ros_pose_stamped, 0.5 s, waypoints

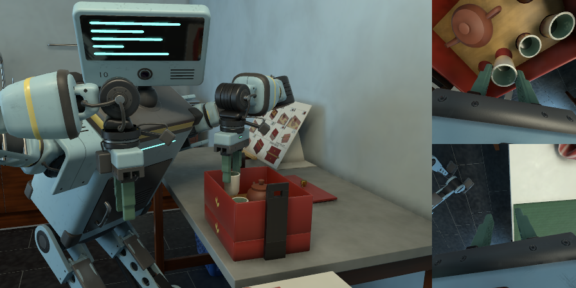R 411 -337 191, 1 0 -100, 88 -48 1, 41. L 404 49 159, 0 0 -100, 7 -100 0, 43. Base. Camera 955 -837 479, -55 81 -22, 83 56 1
right_pose: {position: {x: 0.4110, y: -0.3366, z: 0.1914}, orientation: {x: 0.860, y: 0.510, z: 0.005, w: 0.003}}
right_gripper: {position: 0.0405}
left_pose: {position: {x: 0.4038, y: 0.0488, z: 0.1588}, orientation: {x: -0.999, y: -0.035, z: 0.001, w: 0.002}}
left_gripper: {position: 0.0429}
base: {forward: 0.0000, left: 0.0000, turn_left: 0.000}

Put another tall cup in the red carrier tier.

right_pose: {position: {x: 0.4110, y: -0.3366, z: 0.1913}, orientation: {x: 0.860, y: 0.510, z: 0.005, w: 0.003}}
left_pose: {position: {x: 0.4039, y: 0.0487, z: 0.1234}, orientation: {x: -0.999, y: -0.035, z: 0.001, w: 0.002}}
left_gripper: {position: 0.0403}
base: {forward: -0.0001, left: -0.0001, turn_left: 0.000}
